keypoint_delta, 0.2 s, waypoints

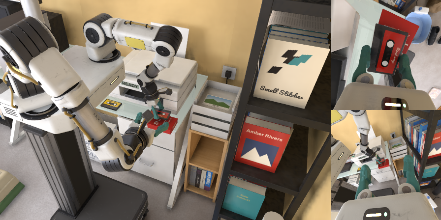R -37 550 603, 39 20 90, 91 8 -41, 72. L -28 862 1017, 31 95 -9, -30 0 -95, 63. Camera 1694, 0 64 77, 100 -1 0

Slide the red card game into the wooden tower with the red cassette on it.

R500500500 L515509498497500505503500482
